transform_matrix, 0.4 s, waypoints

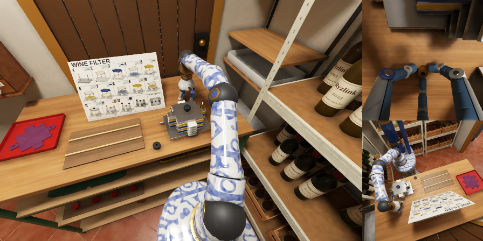R 664 -85 25, -1 0 -100, 46 89 -1, 29, tips 0 -22 146, 20 11 146, -19 11 146. Base. Camera 16 129 593, 65 -18 -74, -27 -96 0
matrix: -0.887 0.462 -0.010 0.664 0.462 0.887 -0.004 -0.085 0.007 -0.008 -1.000 0.025; gripper: 0.029; thumb: 0.000 -0.022 0.146; index: 0.020 0.011 0.146; middle: -0.019 0.011 0.146
base: 0.000 0.000 0.000

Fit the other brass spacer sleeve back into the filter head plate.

matrix: -0.887 0.461 -0.001 0.664 0.461 0.887 -0.002 -0.085 0.000 -0.003 -1.000 0.019; gripper: 0.001; thumb: 0.000 -0.007 0.142; index: 0.003 0.002 0.140; middle: -0.002 0.002 0.140
base: 0.000 0.001 0.000
